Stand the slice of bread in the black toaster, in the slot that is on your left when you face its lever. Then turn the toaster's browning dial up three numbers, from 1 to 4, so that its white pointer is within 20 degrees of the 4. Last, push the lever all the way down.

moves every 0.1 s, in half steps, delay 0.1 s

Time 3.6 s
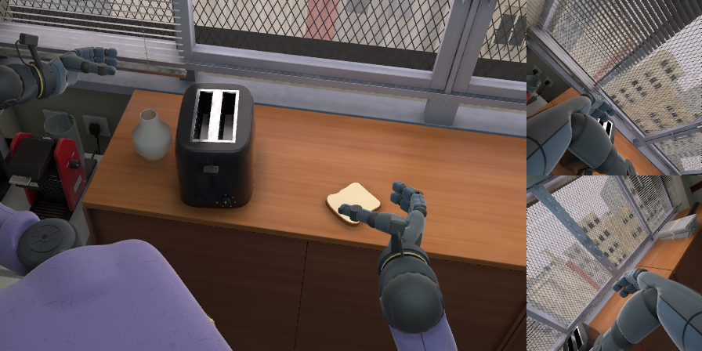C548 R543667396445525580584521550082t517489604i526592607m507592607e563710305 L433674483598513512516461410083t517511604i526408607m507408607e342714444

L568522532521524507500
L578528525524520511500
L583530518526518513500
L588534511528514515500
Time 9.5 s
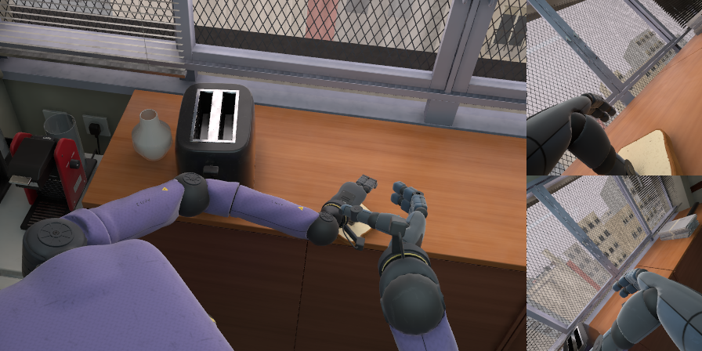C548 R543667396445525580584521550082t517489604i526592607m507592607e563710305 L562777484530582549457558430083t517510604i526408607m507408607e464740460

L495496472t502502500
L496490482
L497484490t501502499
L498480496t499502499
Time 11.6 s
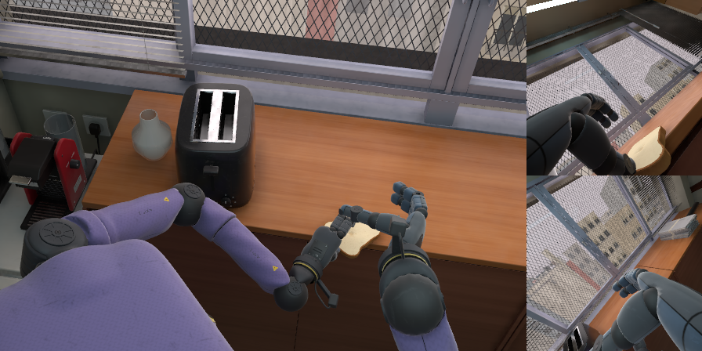C548 R543667396445525580584522550082t517489604i526592607m507592607e563710304 L547776458545554571471584454057t517496606i526423606m507423606e461748458

L496548497519500488500t500502500i500499500m500499500e500550464
L503534508513500492500e498538470
L508518519507500495500
L511504523
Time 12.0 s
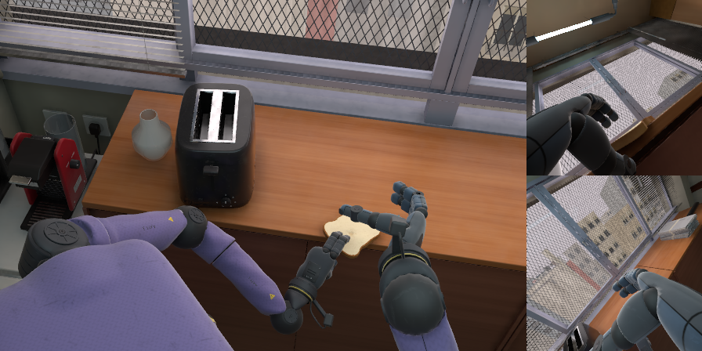C548 R543667396445525580584521550082t517489604i526592607m507592607e563710305 L547787457549539578479592467058t517497606i526423607m507423607e462758451

L508500519
L505498511
hold
hold
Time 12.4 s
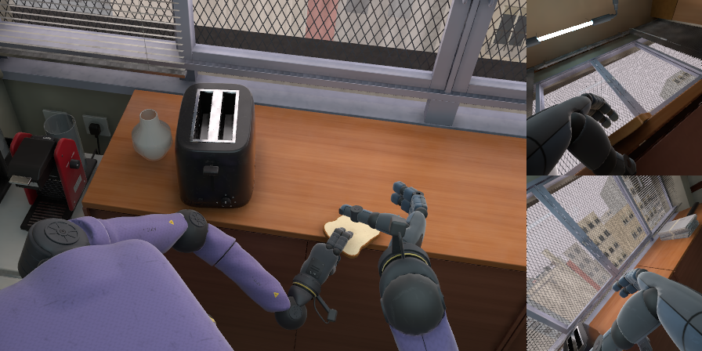C548 R543667396445525580584521550082t517489604i526592607m507592607e563710305 L549788461549538578481593468058t517497606i526423607m507423607e462758450

hold
L498496502t500489500i500512500m500512500
hold
L501494506t500490500i500512500m500512500
L503492506t500491500i500512500m500512500
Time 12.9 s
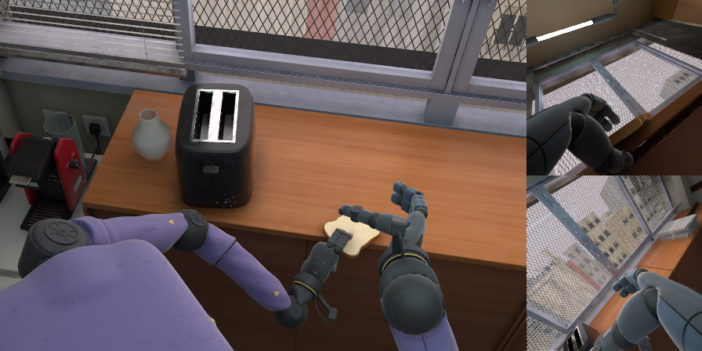C548 R543667396445525580584521550082t517489604i526592607m507592607e563710304 L550788462549538578480593468040t517488606i526433607m507433607e462758450

L501494506t500491500i500512500m500512500
L500496504t500491500i500512500m500512500
Lt500489500i500506500m500506500
Lt500490500i500505500m500505500
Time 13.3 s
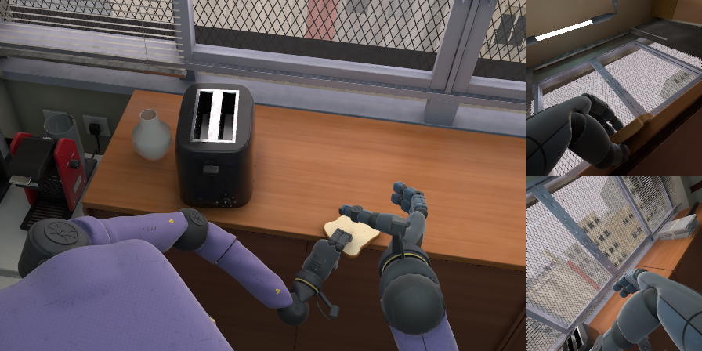C548 R543667396445525580584521550082t517489604i526592607m507592607e563710304 L551787463549538578480593468018t517479606i526446607m507446607e462758451

Lt500498499i500502499m500502499
Lt500498499i500505499m500504499
Lt500499499i500505499m500504499
hold
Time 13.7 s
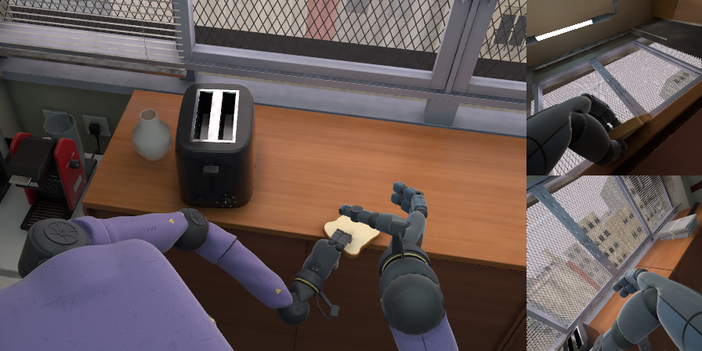C548 R543667396445525580584521550082t517489604i526592607m507592607e563710305 L551787463549538578480593468009t517474606i526449606m507449606e462758450

hold
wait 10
L498490500
L498482500500500502500m500501500
L498472502500502504500
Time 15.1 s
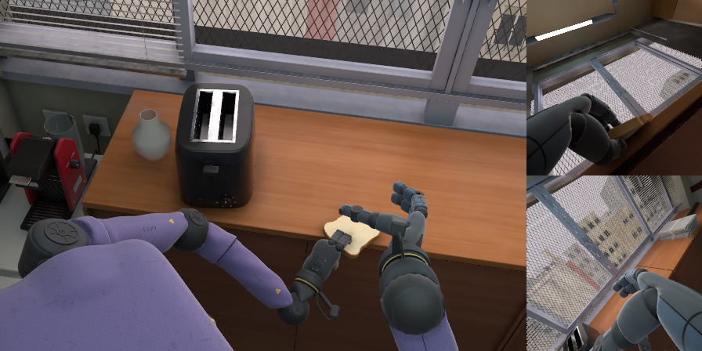C548 R543667396445525580584521550082t517489604i526592607m507592607e563710305 L551786463549538578480593468006t517473605i526451606m507451606e462757451

L497460504499504506500
L493444507497506508500t500498500m500501500
L489430509496508513500i500502500e484450548
L483418512496510517500e477438555
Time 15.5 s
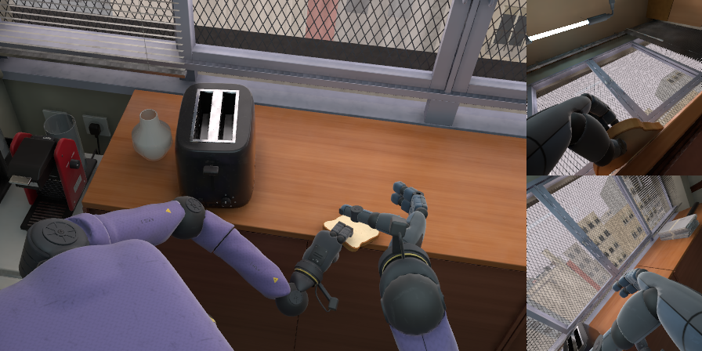C548 R543667396445525580584521551082t517489604i526592607m507592607e563710304 L550779464550541577475591467005t517473605i526452606m507452606e460752457

L478410515496512519500m500501500e467434559
L472404518495512521500m500501500e457432558
L470400520493514523500e452428552
L466398520493514525500e447424547
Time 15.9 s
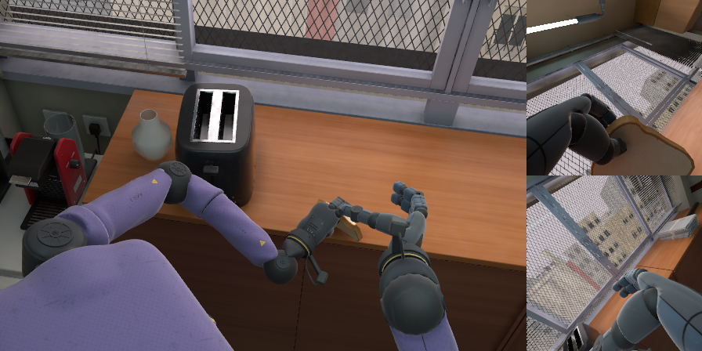C548 R543667396445525580584521550082t517489604i526592607m507592607e563710304 L546760467549551571459585467004t517472606i526453607m507453607e453738470

L464400521493514525500m500501500e443426541
L459406525493514525500e440430534
L453410530493514525500e431434529
L446416533493516525500e422438524
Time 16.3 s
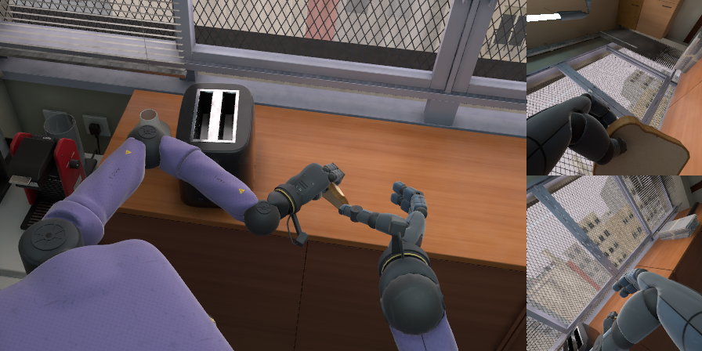C548 R543667396445525580584521551082t517489604i526592607m507592607e563710305 L538740472545563563440574469004t517472606i526453607m507453607e440722479

L440422536493516525500e418444518
L434430540493514525500e417454512
L431434545493514523500e416460506
L427444545493514525500
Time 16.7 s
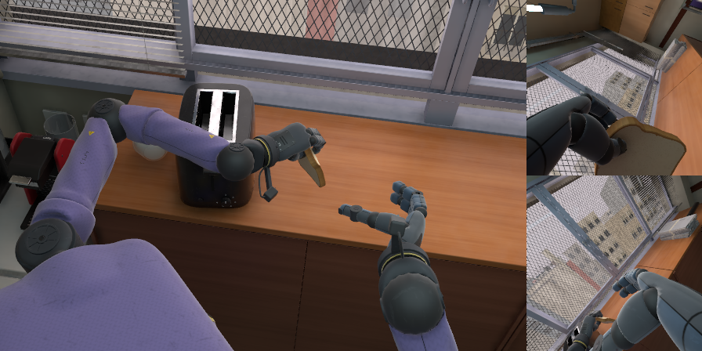C548 R543667396445525580584521551082t517489604i526592607m507592607e563710304 L526723480539574554424559473003t517472606i526453607m507453607e422709483

L425452548493514525500
L422462550493514525500
L420472552493514525500
L418480555493516525500
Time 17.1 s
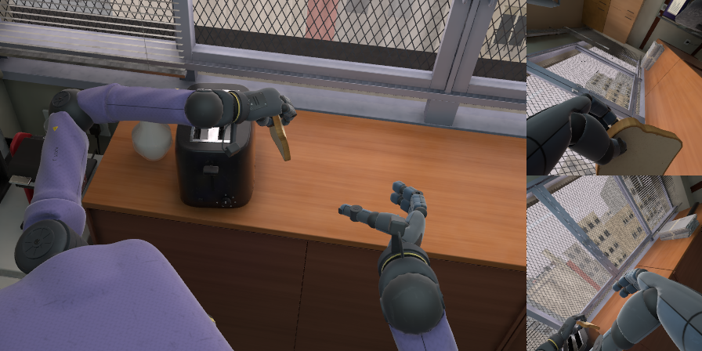C548 R543667396445525580584521551082t517489604i526592607m507592607e563710305 L509714491529583547412542480003t517472606i526453607m507453607e404704483

L416488555493516525500
L414492555493514527500
L414492555493514527500
L418492555495514525500
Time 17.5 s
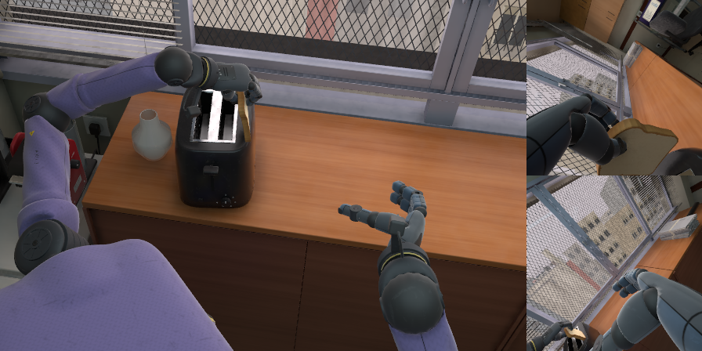C548 R543667396445525580584521550082t517489604i526592607m507592607e563710305 L491711503518590539404524489003t517472606i526453607m507453607e392706481

L422492550495514523500e485492494
L433492541495512521500
L446492533496510517500
L463496523498506512500
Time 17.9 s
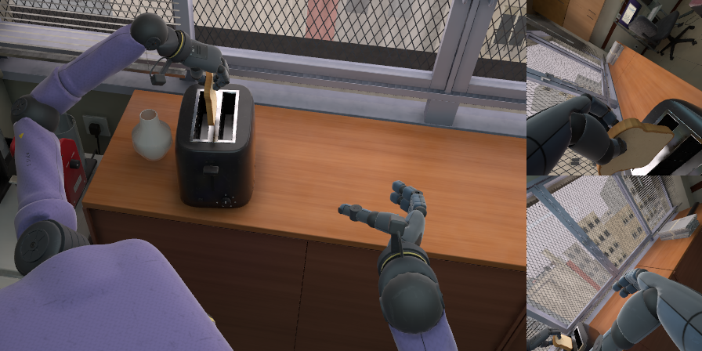C548 R543667396445525580584521550082t517489604i526592607m507592607e563710305 L474710515506594534400507498003t517472606i526453607m507453607e388705480

L477496513499504508500
L488496503
hold
hold
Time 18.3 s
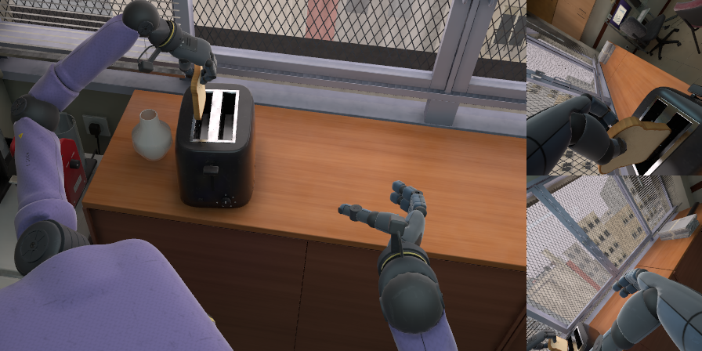C548 R543667396445525580584521550082t517489604i526592607m507592607e563710305 L468710519501595532400500502003t517472606i526453607m507453607e388705480

hold
hold
hold
L501496496
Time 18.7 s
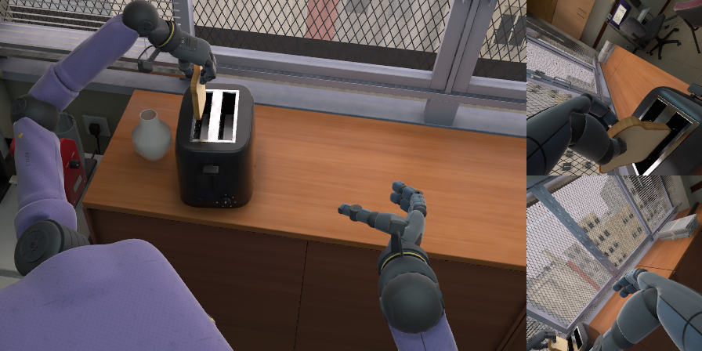C548 R543667396445525580584521550082t517489604i526592607m507592607e563710305 L468710519501595532400500502003t517472606i526453607m507453607e388705480

hold
hold
hold
hold
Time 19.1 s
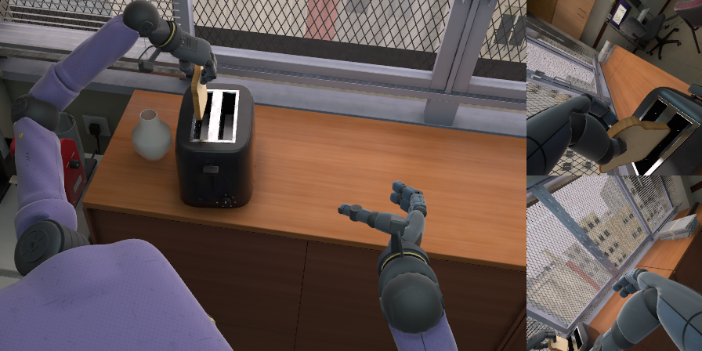C548 R543667396445525580584521550082t517489604i526592607m507592607e563710305 L468709519501595532400500502003t517472606i526453607m507453607e388705480

hold
hold
hold
L501500496
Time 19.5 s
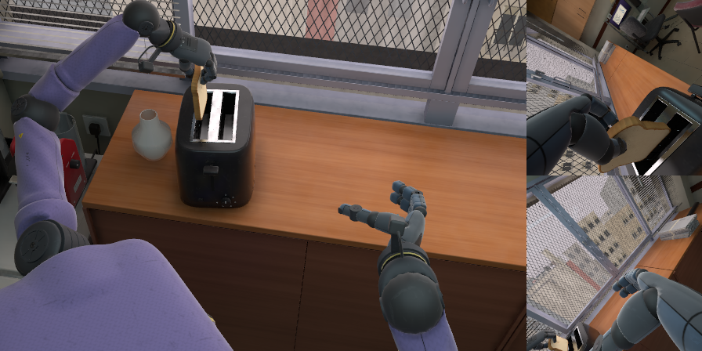C548 R543667396445525580584521550082t517489604i526592607m507592607e563710305 L468710519501595532400500502003t517472606i526453607m507453607e388705480

L503506496500498500500
L506516497500496500500
L504522498
L502526498
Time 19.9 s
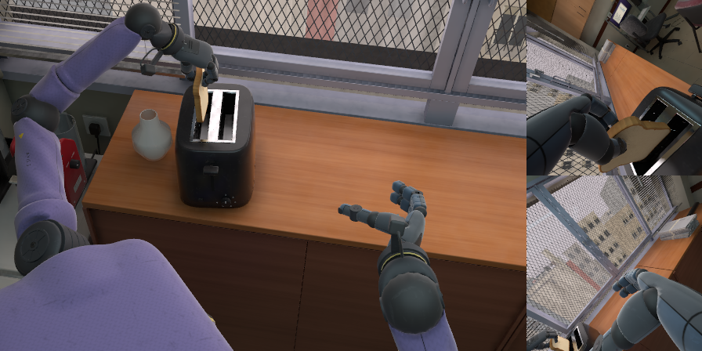C548 R543667396445525580584521550082t517489604i526592607m507592607e563710305 L469712518500595532400500501003t517472606i526453607m507453607e388705480

L500528496
L498536496
L498544496
L498546498
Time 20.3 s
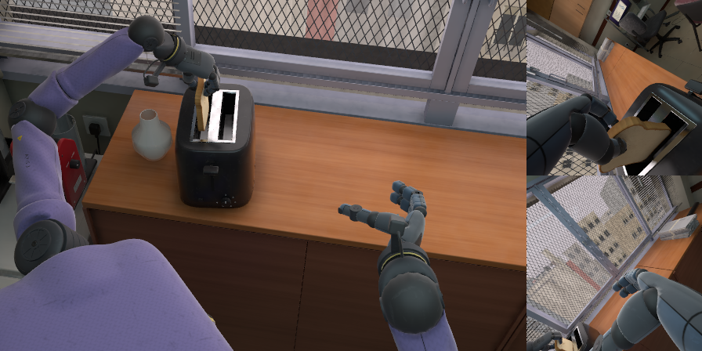C548 R543667396445525580584521550082t517489604i526592607m507592607e563710305 L470719518500595532400500500003t517472606i526453607m507453607e385708480

L498544498
L498536498
L498526496
L498516496
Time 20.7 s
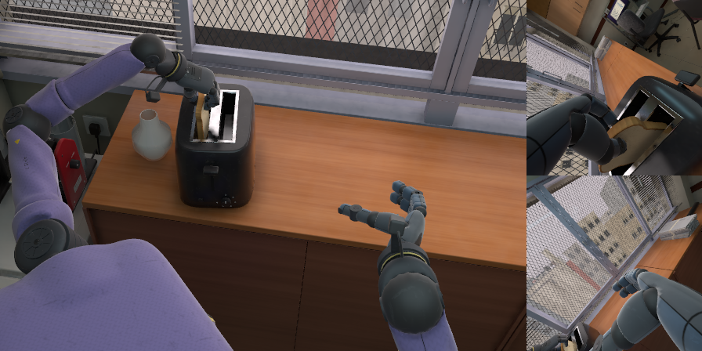C548 R543667396445525580584521550082t517489604i526592607m507592607e563710305 L469729518500595532400500500003t517472606i526453607m507453607e382712479

L500506496
L500500498
L500498498
hold
